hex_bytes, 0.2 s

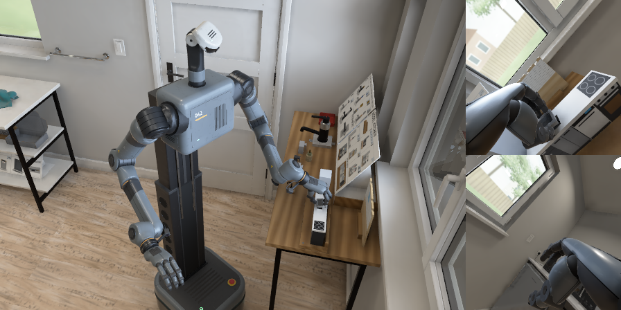R -178 1166 823, 42 70 -58, 41 -71 -57, 63, tips 17 7 124, 27 86 125, 6 86 125, -16 86 121. L 409 1247 1305, 27 96 9, -93 24 28, 26, tips 18 -24 123, 25 -67 124, 6 -65 124, -14 -43 56. Base. Camera 2240, 1 61 80, 100 -2 0

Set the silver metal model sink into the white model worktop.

800800800800800800581800800800800800800800800800800800800804808820800800800E28800800800800800800800800800800800800800800800
